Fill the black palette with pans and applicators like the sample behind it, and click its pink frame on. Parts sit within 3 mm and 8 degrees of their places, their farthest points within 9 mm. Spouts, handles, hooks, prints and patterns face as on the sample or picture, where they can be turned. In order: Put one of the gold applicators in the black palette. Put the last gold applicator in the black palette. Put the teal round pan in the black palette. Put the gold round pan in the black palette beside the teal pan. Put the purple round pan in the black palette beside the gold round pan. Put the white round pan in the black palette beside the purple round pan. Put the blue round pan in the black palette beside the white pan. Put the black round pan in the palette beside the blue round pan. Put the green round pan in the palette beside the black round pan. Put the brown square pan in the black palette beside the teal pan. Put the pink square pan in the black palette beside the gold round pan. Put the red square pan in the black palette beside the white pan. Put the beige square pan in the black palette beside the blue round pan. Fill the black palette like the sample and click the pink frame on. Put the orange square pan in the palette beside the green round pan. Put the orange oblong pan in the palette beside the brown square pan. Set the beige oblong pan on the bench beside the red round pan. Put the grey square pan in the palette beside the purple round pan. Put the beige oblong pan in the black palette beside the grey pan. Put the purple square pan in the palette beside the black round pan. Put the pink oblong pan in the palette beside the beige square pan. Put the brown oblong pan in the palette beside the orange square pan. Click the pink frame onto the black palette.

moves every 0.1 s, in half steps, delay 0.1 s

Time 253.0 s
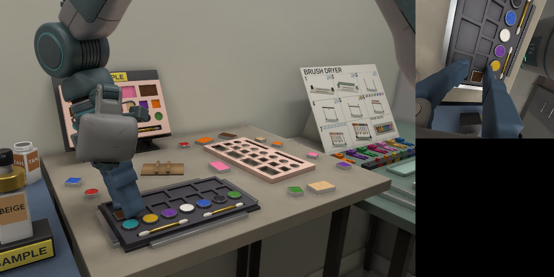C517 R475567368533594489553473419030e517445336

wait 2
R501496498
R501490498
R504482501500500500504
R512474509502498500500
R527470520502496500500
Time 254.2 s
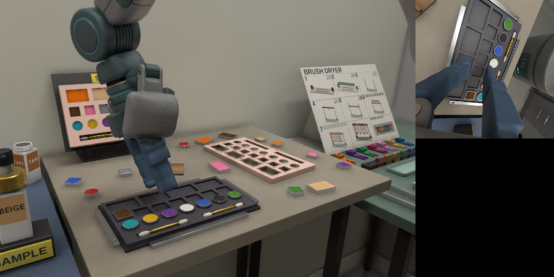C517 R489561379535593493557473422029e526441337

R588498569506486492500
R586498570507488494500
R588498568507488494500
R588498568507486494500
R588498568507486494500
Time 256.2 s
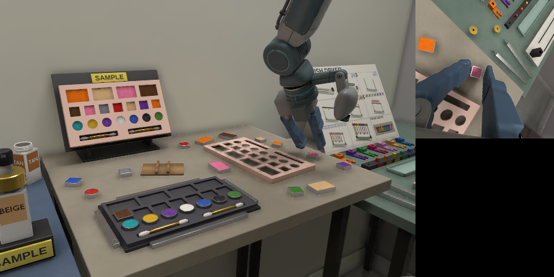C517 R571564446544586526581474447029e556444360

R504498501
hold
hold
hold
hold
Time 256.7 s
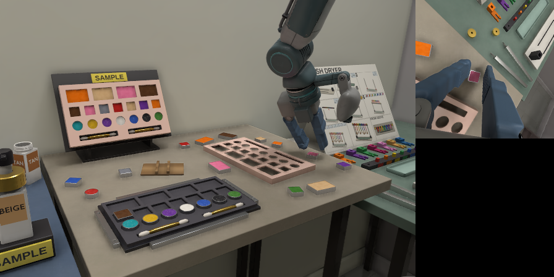C517 R572564448544586527581474448029e557444361

R499496496
hold
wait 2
R500506498500498500500
R497514497500496500500
R497516497
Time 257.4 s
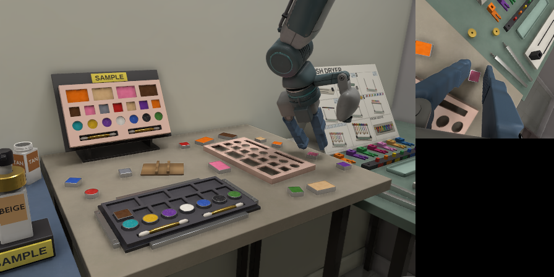C517 R572564447544586527581474448029e556444361

R500510498
R501504498502500500500
R501502498
hold
hold
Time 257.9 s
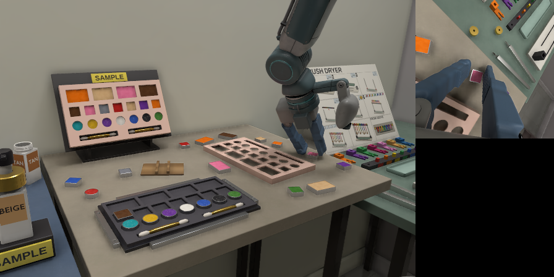C517 R572568447544585528582474449029e556445362

R500498498500500500489
hold
hold
R501496498
hold
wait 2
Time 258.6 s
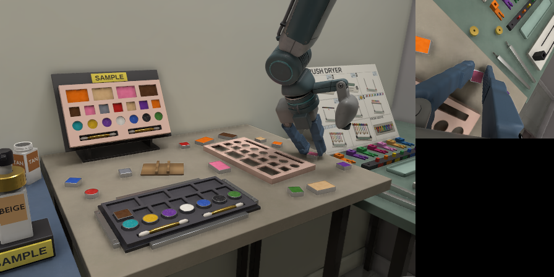C517 R572568447544585528582474449022e556445362

hold
R500490498500500500495
R499480496
R489470488
R476468475500504500500
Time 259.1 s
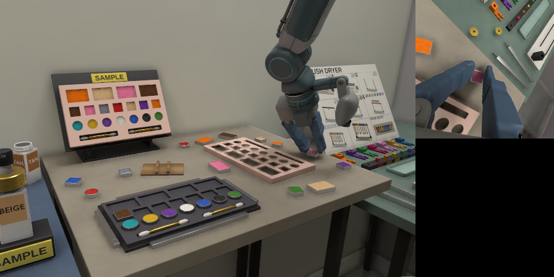C517 R572566447544585528582474449021e556445361

R448472455500508500500
R425480436500510500500
R413490426500512500500
R412496424500512500500
R415500426498514500500
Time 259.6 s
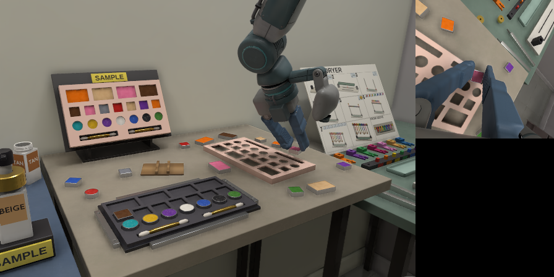C517 R555561434546585525578474443021e550440353

R414498424498512500500
R412498424499512502500
R412498424499512502500
R413500426499514502500
R413500426498514500500
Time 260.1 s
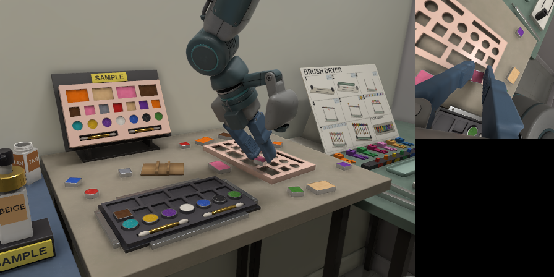C517 R533561416549585520572475435021e541439346

R413498426498512500500
R412498424498512500500
R412498424499512502500
R412500424499514502500
R413500426498514500500
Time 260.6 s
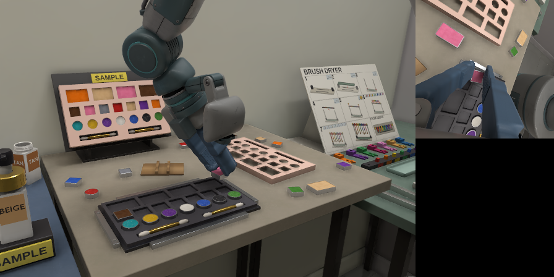C517 R511561397551585515564474428021e531440340

R413500426498514500500
R413500426498512500500
R415502428499512502500
R426506437499510502500
R441508450499508502500
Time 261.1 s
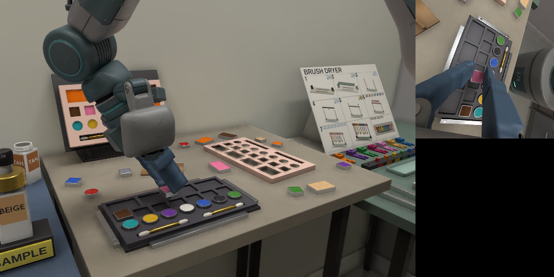C517 R489561379552585509556474421021e519444335

R461508466498506500500
R476506479
R492502492500502500500
hold
R502498500
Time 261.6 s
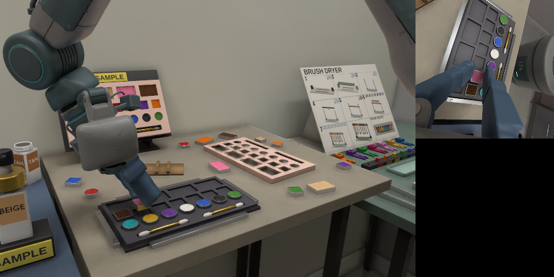C517 R482563372552585507553474419021e513447333

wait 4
R502498501
hold
hold
hold
R502502500
R502506500
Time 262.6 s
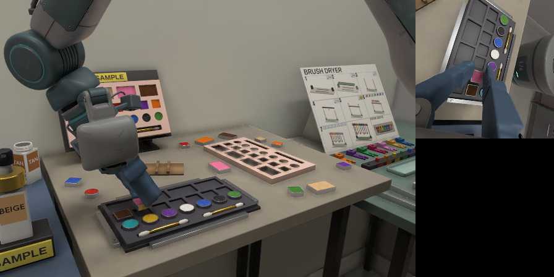C517 R482563373552585507553474419021e513447333

R504508499
R502508500
R501506498
R501504498
hold
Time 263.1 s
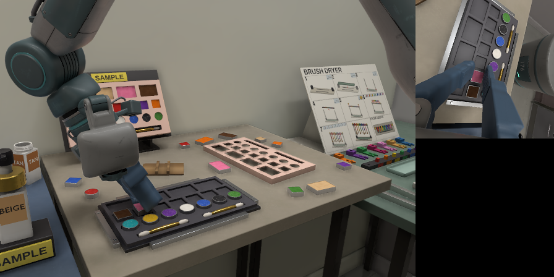C517 R482565373552585507553474419021e512448334

R502500500
hold
hold
R502496500500502500510
R502496500500502500504
R502498500500500500500
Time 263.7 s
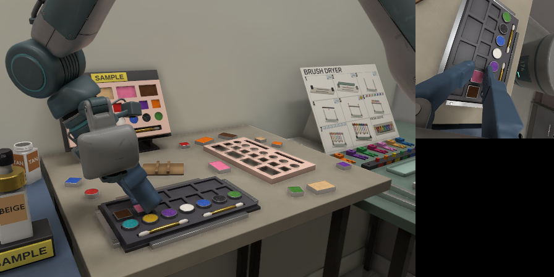C517 R482566372552585507553474419021e512448334

hold
hold
hold
R502496500
R502490500
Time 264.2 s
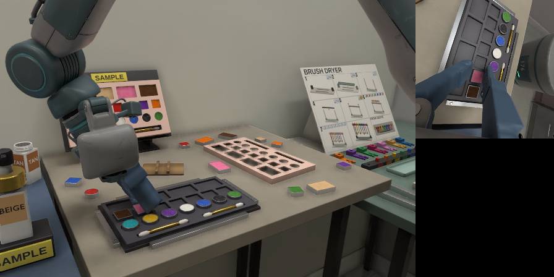C517 R482566372552585507553474419025e512448334

R504484501500500500504
R513476511
R529474526
R553480551
R570490572
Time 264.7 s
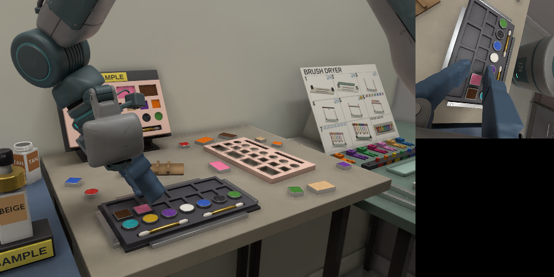C517 R484562375552585507553474419029e515446334

R577498582
R571498582
R562498580
R553496578502500501500
R547498575497502505500
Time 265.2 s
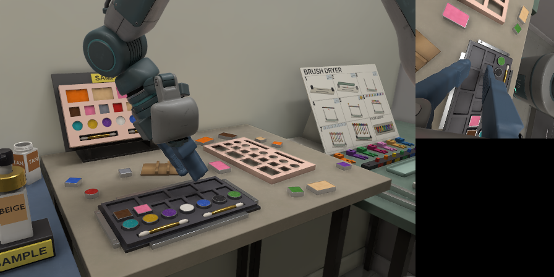C517 R501561395552585506552473419029e523445343

R540498573492506510500
R534498572489508515500
R525496570488510519500
R516496568489510521500
R509498566489512521500
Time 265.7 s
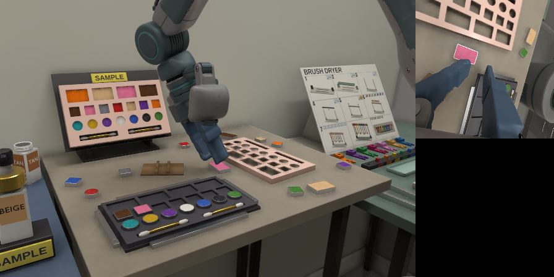C517 R511561414543590496551472418029e530447354

R503498563487512522500
R496498561487510522500
R487496559489510521500
R480496556489512521500
R472496556489512523500
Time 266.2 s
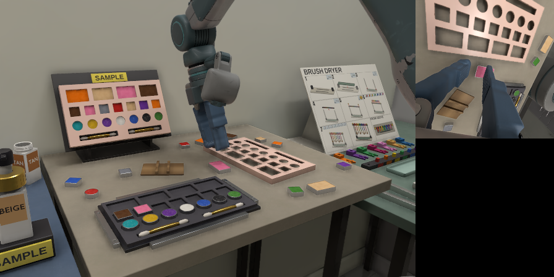C517 R511561430525595481548471417029e534455367

R465498553491512523500
R459498551491510523500
R452498548491510523500
R444506548491512525500
R438512543491512525500
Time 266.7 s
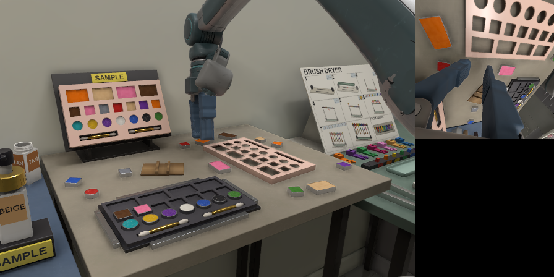C517 R501561444504595470545472415029e534468380

R440514535492510520500
R451510528493508516500
R465506517497506513500
R480504509
R490500502501502504500
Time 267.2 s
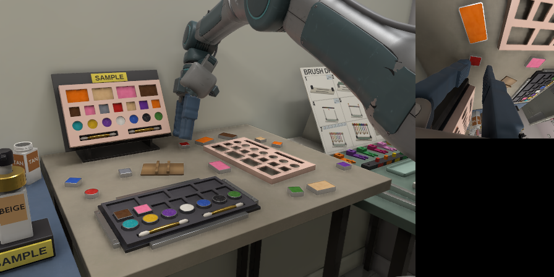C517 R488564454487592464542473413029e532485390

hold
hold
hold
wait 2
R501496494
hold
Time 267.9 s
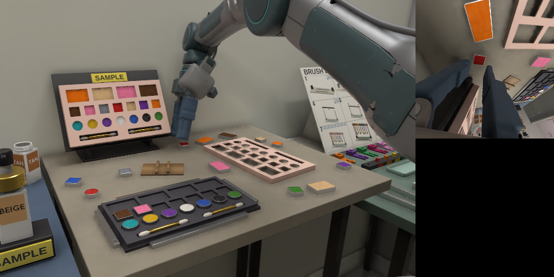C517 R486565454485592465542474413029e532486390

hold
hold
R500506498500498500500
R500514500
R502518500500498500500
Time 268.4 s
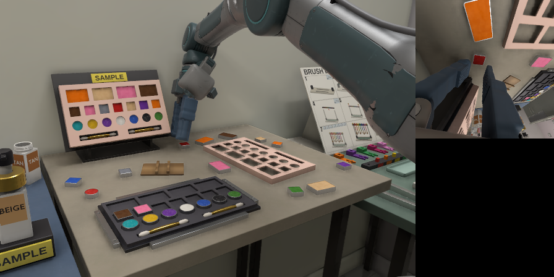C517 R486566454485592464542474413029e532486390

R501512498
R501506496
R501502496
R501500498
hold
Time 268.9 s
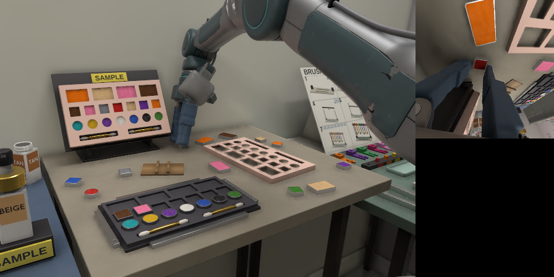C517 R486569454485592464543473414029e531487391

hold
R501496496500500500488
hold
hold
hold
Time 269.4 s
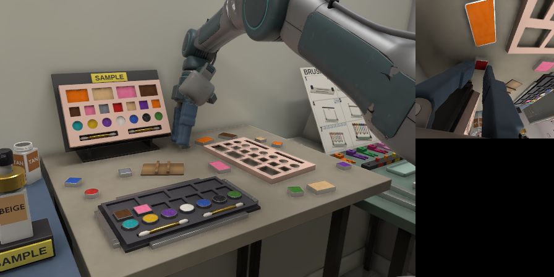C517 R486569454485592464543473414021e531488391

hold
R501498498500500500495
hold
hold
R499490496
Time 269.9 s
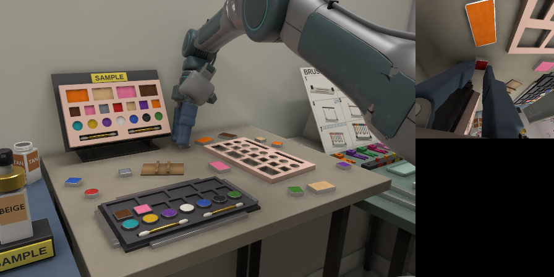C517 R486569454485592464543473414021e531488391

R503480495
R514470489
R530466480
R553468465500498500500
R572472450500496500500
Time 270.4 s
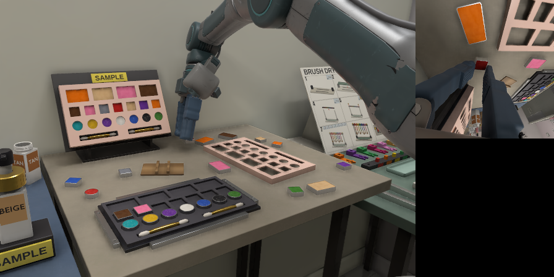C517 R490564452485592464543473414021e533483389

R578482438500496500500
R572492438500496500500
R559498437500496498500
R550498435500496498500
R539496431500496498500
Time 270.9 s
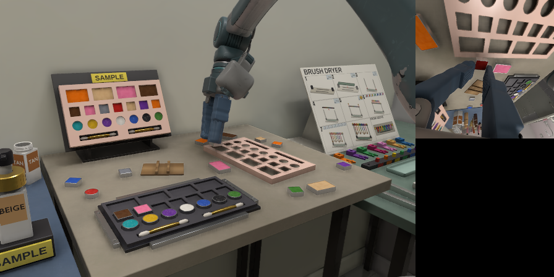C517 R507561438486592464546474415021e543463379

R530496429
R519498426500496498500
R511498423
R500496422500496500500
R491496420500496500500
